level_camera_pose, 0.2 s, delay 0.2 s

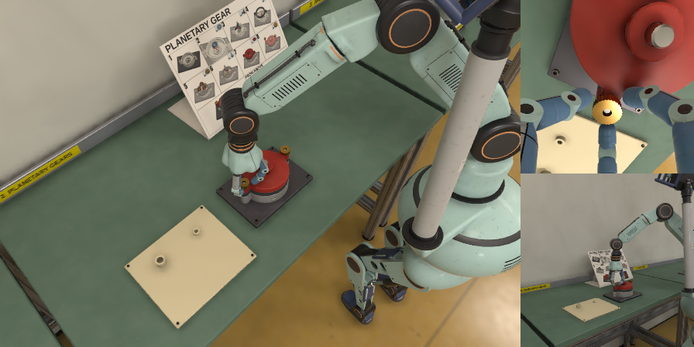R -46 869 601, 0 100 1, 67 0 -74, 34, tips 0 -25 147, 22 12 147, -22 13 147. Base. Camera 969, 0 81 58, 100 1 0
R489717400500600501567500426034t500500500i500500500m500500500 B500500500

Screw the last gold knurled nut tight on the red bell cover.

R489717400500600501568500426023t500506500i495497500m505497500
